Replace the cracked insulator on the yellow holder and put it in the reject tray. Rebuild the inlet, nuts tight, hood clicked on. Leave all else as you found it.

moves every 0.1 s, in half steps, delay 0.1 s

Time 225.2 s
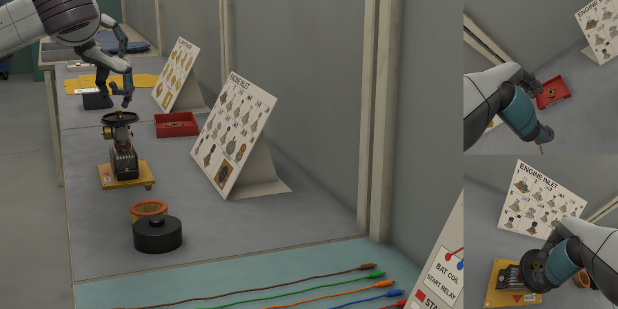C518 R413597689500600499600500499011t522536653i523580655m508554593e410521578 L389576785499600501403500475080t521492653i534392655m509392654e278575834

R501516498504402501500e464558385
R504516499504408501500t500502500i500498500e463540404
R502514499504418501500t500504500i501496500e467526430
R502514499504424501500e476530446
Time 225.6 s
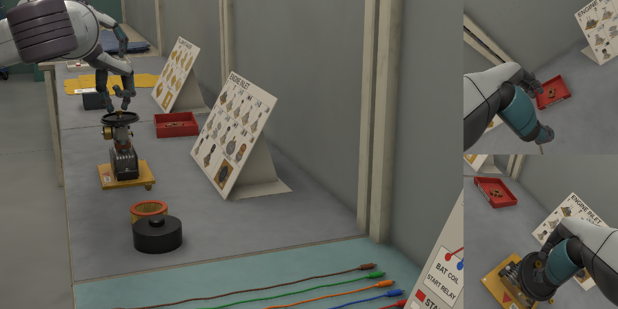C518 R413600688500600499577500564010t522536653i523579655m508554593e404532557 L389576785499600501403500475080t521492653i534392655m509392654e278575834

R502514499505434503500t500503500i500499500e484530461
R504510499503460503500t500499500i500498500
R502502499502484501500t500503499i500494498m500500498
Rt501509498i502489497m500499496
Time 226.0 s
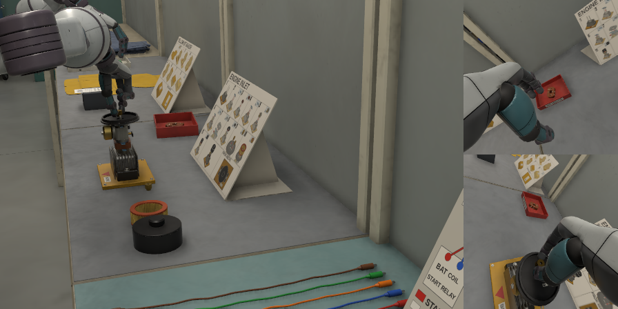C518 R414602688500600500542500591006t522540653i524578655m508554592e401536549 L389577785499600501403500475080t521492653i534392655m509392654e278575834

Rt500507498i501491497
R499500498500508500500t500507498m500500496
R498500499500534500500t501507498m500500496e506504509
R498500499500560500500t501509498i502489497m500500496
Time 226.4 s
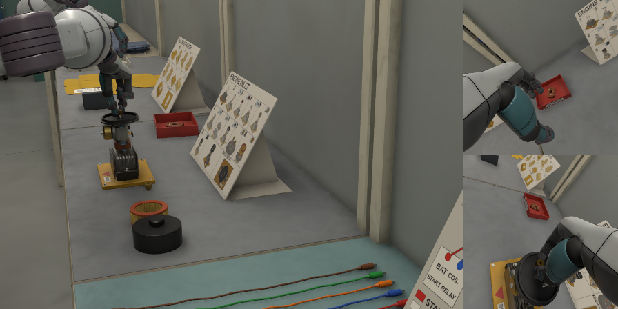C518 R414602689500600501543499590003t522541652i524576654m508554588e401536549 L389577785499600501403499475080t521492653i534392655m509392654e278575834

R498500501500574500500t501510497i502487496m500500496
R498500501499580498500t502510497i502486496m500500496e527470557
R498500501498586499500m500500496
R498498501498594499500m500500497e539456602
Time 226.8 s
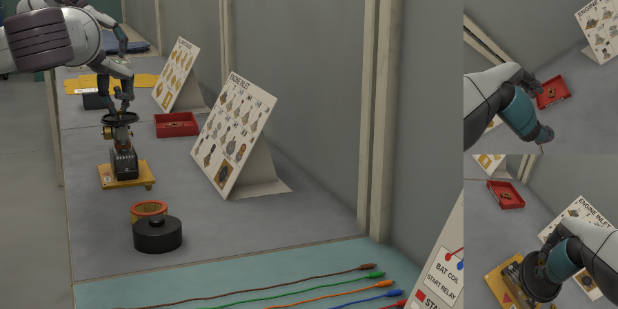C518 R413603689499600502580500560003t521542652i524576654m508554583e404534556 L389576785499600501403499475080t521492653i534392655m509392654e278575834

R498498501498602499500m500501497
R498498501495610497500e540460638
R498498501495614497500e533466644
R497498503496616499500e516450642
